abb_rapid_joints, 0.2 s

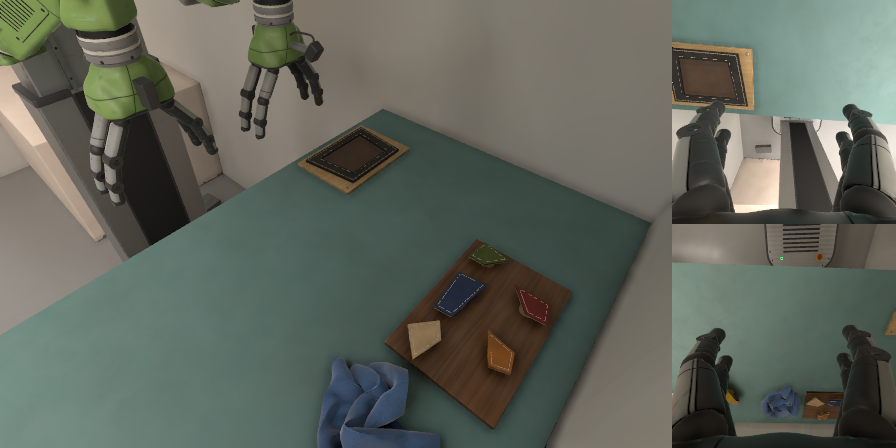R joints -15 -50 93 74 106 164 31, 370 -117 225, 0 0 -100, 0 100 0, 126, tips 18 -74 147, 18 74 147, -18 74 147, -18 -74 147. L joints -14 -53 93 74 117 151 -139, 367 127 204, 0 0 -100, 0 -100 0, 126, tips 18 74 147, 18 -74 147, -18 -74 147, -18 74 147. Torso joints 805. Base. Camera 838 -296 546, -45 54 -71, 77 64 0
T_ROB_R: MoveAbsJ [-15.4,-49.6,93.2,74.5,105.8,163.9,31.2], vmax, fine, tool0;
T_ROB_R: g_MoveTo 126.1;
T_ROB_R: Set_thumb [18.4,-73.8,146.7];
T_ROB_R: Set_index [18.4,73.6,146.7];
T_ROB_R: Set_middle [-18.4,73.6,146.7];
T_ROB_R: Set_ring [-18.4,-73.6,146.7];
T_ROB_L: MoveAbsJ [-13.8,-53.0,93.2,73.8,117.3,151.1,-138.9], vmax, fine, tool0;
T_ROB_L: g_MoveTo 126.1;
T_ROB_L: Set_thumb [18.4,74.0,146.6];
T_ROB_L: Set_index [18.4,-74.1,146.5];
T_ROB_L: Set_middle [-18.4,-74.1,146.5];
T_ROB_L: Set_ring [-18.4,74.1,146.5];
Set_torso [805.1];
Set_base [0.0,0.0,0.0];

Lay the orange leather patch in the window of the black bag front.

T_ROB_R: MoveAbsJ [-15.3,-49.4,93.1,74.3,105.9,163.9,31.1], vmax, fine, tool0;
T_ROB_L: MoveAbsJ [-13.9,-52.7,93.2,73.5,117.3,151.2,-138.9], vmax, fine, tool0;
Set_base [53.2,-19.4,-2.1];
